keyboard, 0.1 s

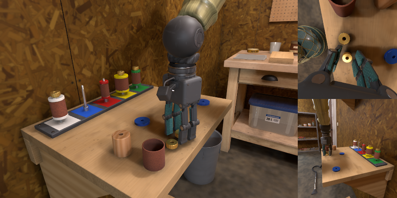R 69 264 431, -1 100 1, -56 -1 83, 41. Base. Camera 1165, -2 37 93, 100 4 0

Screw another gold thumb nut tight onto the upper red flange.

> f1
